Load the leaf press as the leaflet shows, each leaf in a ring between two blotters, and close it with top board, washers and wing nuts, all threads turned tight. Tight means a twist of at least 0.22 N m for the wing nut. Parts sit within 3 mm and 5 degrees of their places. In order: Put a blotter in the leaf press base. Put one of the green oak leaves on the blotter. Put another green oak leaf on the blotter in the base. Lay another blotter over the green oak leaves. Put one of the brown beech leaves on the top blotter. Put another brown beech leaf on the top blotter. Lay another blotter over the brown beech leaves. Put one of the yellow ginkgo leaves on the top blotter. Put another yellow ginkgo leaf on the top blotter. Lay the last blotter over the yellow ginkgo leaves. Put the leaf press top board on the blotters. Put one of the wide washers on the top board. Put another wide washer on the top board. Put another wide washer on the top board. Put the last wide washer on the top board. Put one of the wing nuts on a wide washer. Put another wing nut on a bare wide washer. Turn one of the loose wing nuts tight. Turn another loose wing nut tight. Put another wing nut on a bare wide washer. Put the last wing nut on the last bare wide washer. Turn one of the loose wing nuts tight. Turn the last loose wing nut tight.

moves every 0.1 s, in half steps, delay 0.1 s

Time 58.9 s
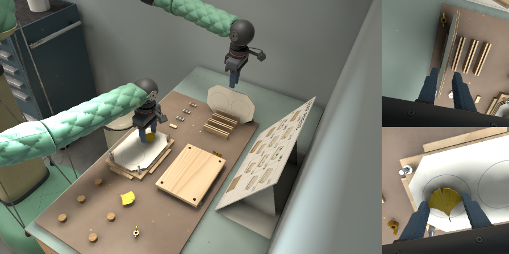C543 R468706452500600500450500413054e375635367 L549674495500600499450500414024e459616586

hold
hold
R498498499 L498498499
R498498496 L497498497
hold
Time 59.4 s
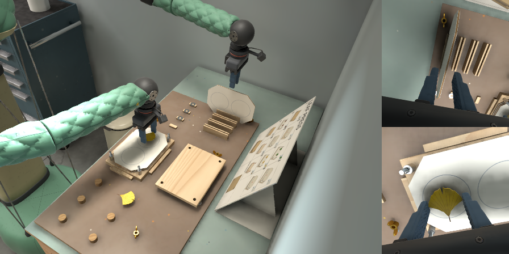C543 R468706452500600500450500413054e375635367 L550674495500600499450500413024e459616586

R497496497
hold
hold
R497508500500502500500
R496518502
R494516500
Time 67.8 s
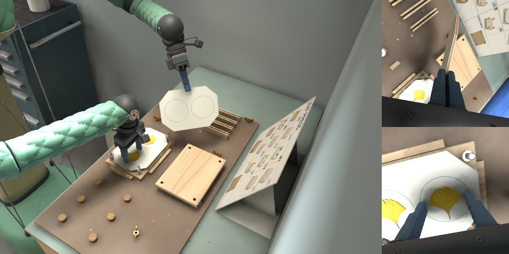C543 R456707431500600500449500414063e359635350 L504660466529587460514455412003e437634601

R520450473500528500500
R527470462500536500517 L488498495497496500500
R531480458500542500500 L468504489491488498500
R529490459500542500500 L446510480485480496500
R531494458500542500500 L427514475481474494500
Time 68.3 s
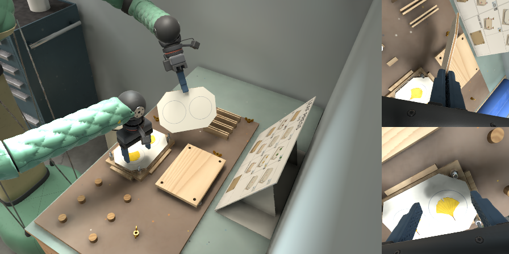C543 R464698422500600500425500434080e360633349 L499662464533584458520450416003e433638602

R529498459500540500500e512500510 L417516472480470493500
R529498459498540499500 L412518470477468493500
R532498459498540499500 L412520470477468493500
R532500459500540500500 L414518472477468493500
R532500459500540500500 L412518470477466493500e402582461
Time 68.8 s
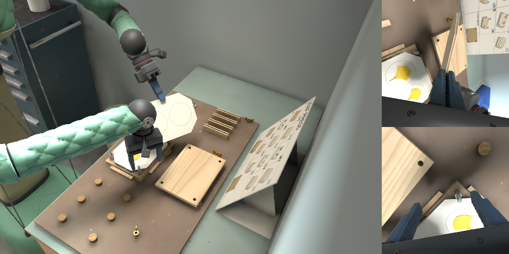C543 R471699412500600500407500462080e361634350 L480666457548575453536435433003e418653600

R529500459498540499500 L415518470477466493500e394580455
R531500458498542499500 L414520472478468492500e384578449
R531500458500540497500 L417522474478468492500e376572448
R532500459501542498500 L420534474480470493500e374564448
R531500461500540500500 L438550477484476494500e390548457
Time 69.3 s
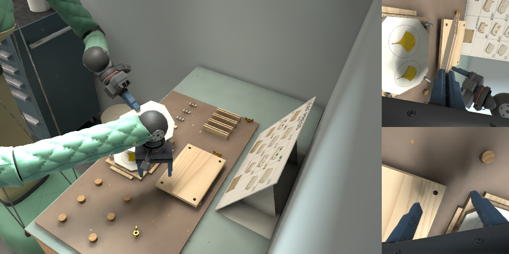C543 R480699401500600500400500501080e363635353 L457673450566561457548421463003e381676588

R531502461500540500500 L457564482488484495500e414532469
R532502459498540499500 L482562490491490498500e449516483
R532502459498540499500 L497548495
R534502460498540499500
R527506465500536500500 L497508497
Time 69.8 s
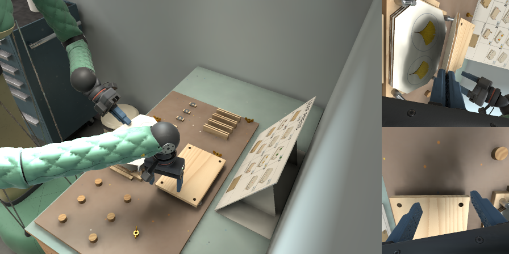C543 R489701390500600500407500537080e368635358 L452687447571557459550418472003e366680584

R519510471500528500500
R511508481498520499500
R503502490
hold
hold
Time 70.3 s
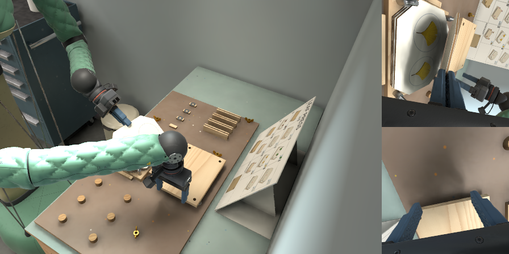C543 R493703386500600500414500550080e369635360 L452687447571557459550418472003e367680584

hold
L498496499503498497500
L498496499505492497500
L497496500507488495500
L496496499507488495500
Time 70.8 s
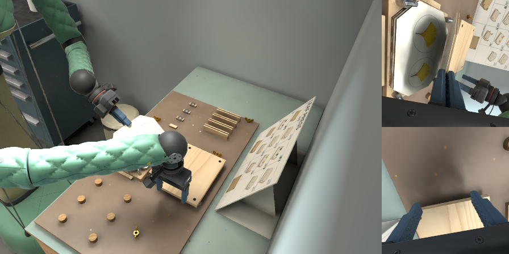C543 R493703386500600499414500550080e369635360 L452686447573557463550418471003e366681582

L496496502507488495500
L497496500505490497500
L497498500504494498500
hold
hold
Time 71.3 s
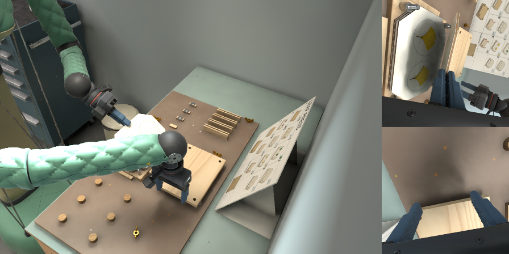C543 R493703386500600499414500550080e369635360 L452686447577557472550418471003e361683576

hold
hold
L497496500
L496496502
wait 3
L497506500501498498500e511502493
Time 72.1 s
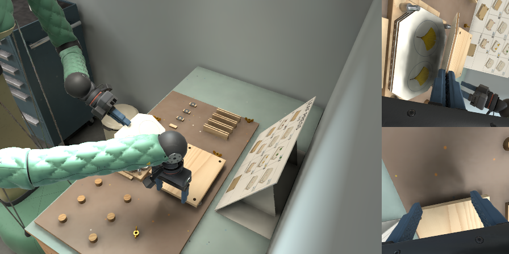C543 R493703386500600499414500550080e369635360 L452686447577557472550418471003e361683576

L497512500
L498510499
L498502499500500500513
hold
hold
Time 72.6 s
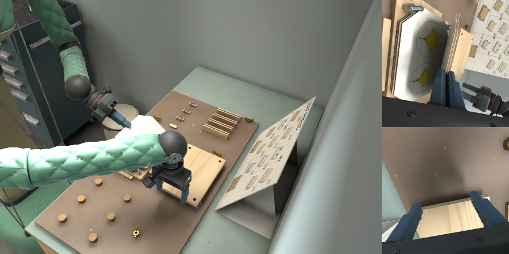C543 R493703386500600499414500550080e369635360 L452688447578557473550418471009e361683576

hold
L496500502
L489520507
L482542509
L479554509e482498509
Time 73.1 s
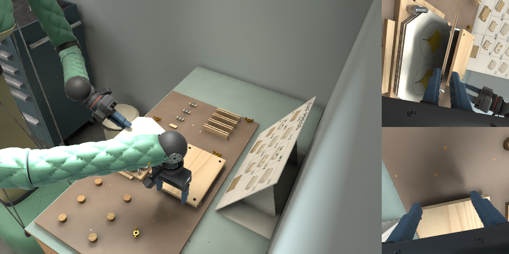C543 R493703386500600499414500550080e369635360 L451693448578557473550418471016e358683578

L479554509e488498508
L485550508e493498505
L488542505e493500499
L485524508e493498502
L477504512e490498505
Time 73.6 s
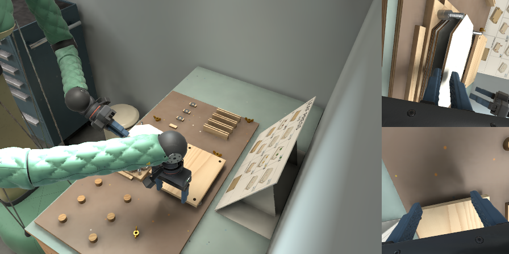C543 R493703386500600499414500550080e369635360 L447705450578557473550418471016e354682581

L477482512502500501500e498498506
L482464509503500505500e511500499
L497440503505500512500e534504484
L516424500509502521540e557508470
L548432493511502525540e587508450
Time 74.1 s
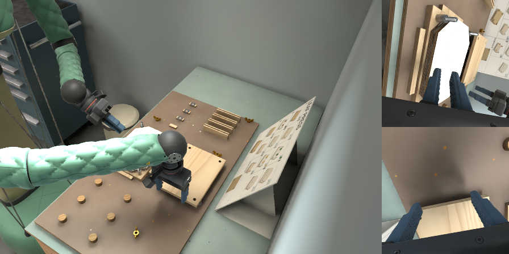C543 R493703386500600499414500550080e369635360 L445695452573564474556424468016e357682581

L578450488512502529540e610506435
L599468485511502530540e616502428
L599476485511504530539e613498425
L601478486512504529500e611492424
L598482486512502529500e608486421
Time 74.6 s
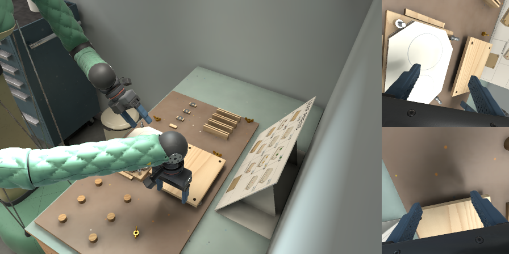C543 R493703386500600499414500550080e369635360 L469687449553583480572444459080e384682565

L599486485512502529500e606480422
L601492486511502530500e604474420
L601498486511502530500e601470421
L601504486512502529500e598464421
L600508487512502529500e596458421
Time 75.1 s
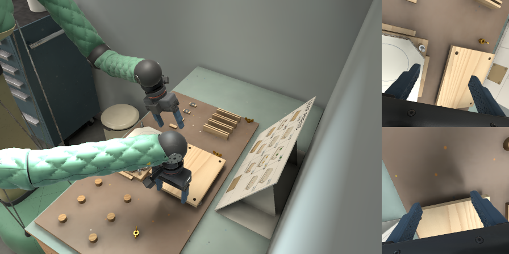C543 R493703386500600499414500550080e369635360 L493686446531594488582467454080e404677551

L597512488512502529500
L597514488511502527500
L594518488511502527500
L577534489509502523500
L555550491507502516500
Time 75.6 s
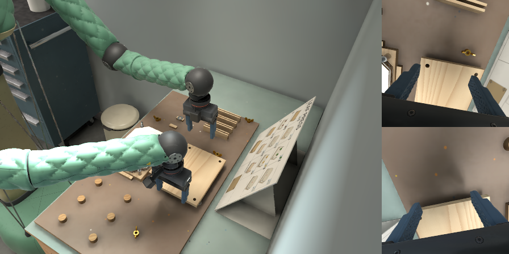C543 R493703386500600499414500550080e369635360 L521692442504600499587496450080e429664530

L529556496
L511550499502500501500
L499530502
hold
L497498500
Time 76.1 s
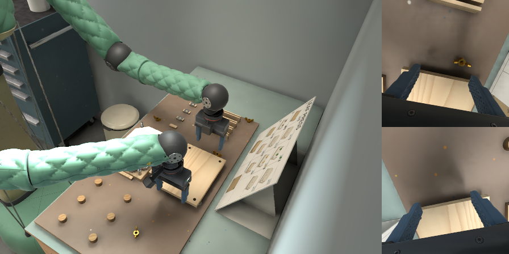C543 R493703386500600499414500550080e369635359 L525703442500600500586500450080e430662526

hold
R497502500 L498502499
R497518500e516498516 L498518499e509492489
R499536502e518502523 L497536497e508494488
R502538504e518504528 L494538498
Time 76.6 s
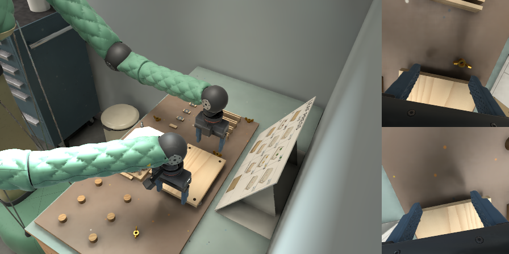C543 R493706386500600499414500550080e369635360 L525706442500600500586500450080e430662526

R504532508 L494530492
R504516514 L490514487
R506504518501500498500 L486504480
R504496514 L487496484
R504492511 L488492487
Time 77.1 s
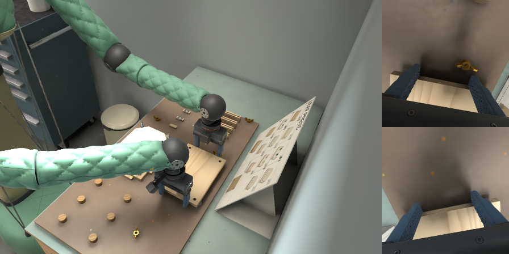C543 R494712388499600499414500550081e370637364 L524712440500600501587500450080e429663525

R504472514 L488472487
R503448515 L486450488
R493432520 L480434493
R480432527e502488488 L466436500
R463444537 L450446510
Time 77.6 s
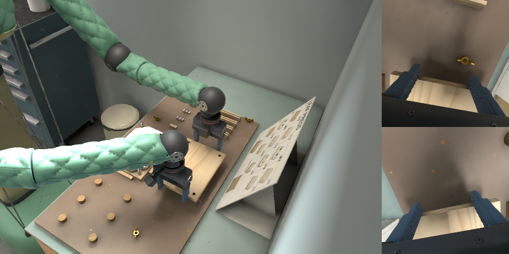C543 R492702389499600498413500550081e368635359 L522702441501600502587500450080e429663527

R451458545 L436462517
R440478552 L424480525
R434486557e468522494 L419490528e463526537
R430492558e467524493 L415496530
R428494560e466524497 L413496531
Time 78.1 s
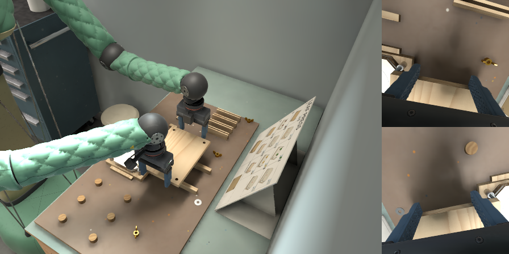C543 R478697397500600498413501550081e360639354 L508697449501600501587500450080e422669536

R427496559e464528499 L410496532
R428494557e466526500 L412496530
R428494557e465526502 L412498530
R432494555e471522504 L419498528
R440498552 L425500523
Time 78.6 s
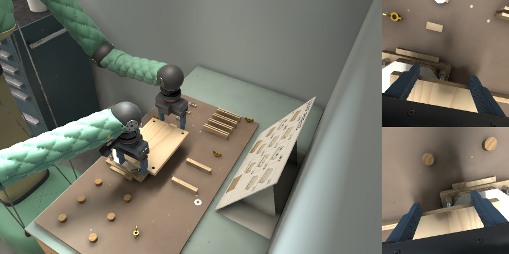C543 R458697408500600498413501550081e348645351 L488697461501600502587500450080e409675551

R451502545 L436504517
R462508539 L447512510
R473514532 L458518504
R487510525 L470512498
R497500519 L482502490
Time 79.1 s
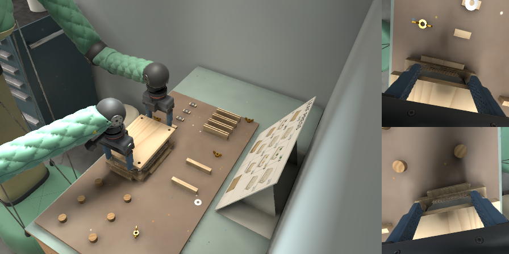C543 R447700415499600498413500550081e340649350 L477700467501600502587500450080e399678559

hold
hold
hold
R503494515 L488498487
R503498515 L488502487
R504502514 L488506487
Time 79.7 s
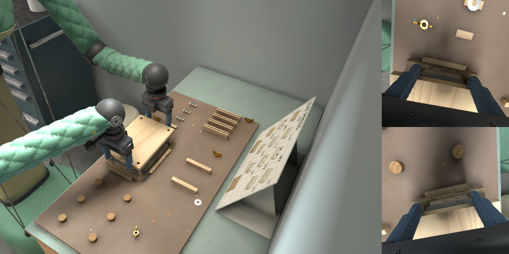C543 R446701415499600498414500550081e339650351 L477701467501600502587500450080e398679560

R504508514 L489512485
R504516514 L490518487
R504520514e508506512 L490522487
R504520514e509504511 L488520487
R504510514 L489514485
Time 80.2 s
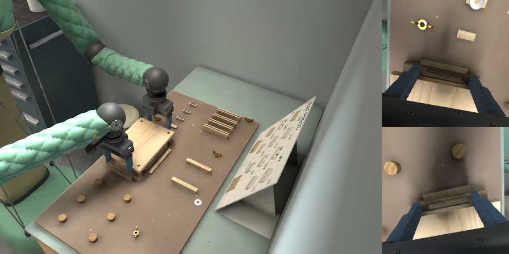C543 R447706415499600498414500550081e339651351 L477706467501600502587500450080e396679560

R502502513 L489504488
R496494502 L496498499
R492490491 L502492510496502502500
R496468486 L507468514496506502500
R510448485501500498460 L510448516497510500500e533484510
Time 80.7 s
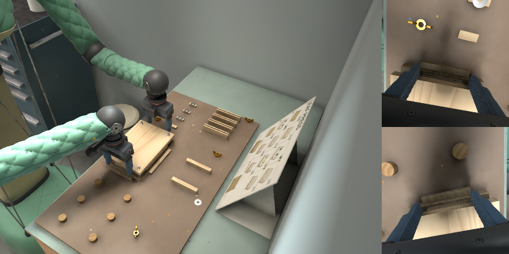C543 R446707415500600499413500550080e337651351 L477707468500600501586500449080e396679561

R546446479500500500460 L518450523500522500500
R580462471500500500460e569470511 L525466532500534500460
R599484463500500500468e578468519 L529484537500540500460
R607496460e582470527 L530490539500542500460
R606504458e581472534 L529496537500540500481
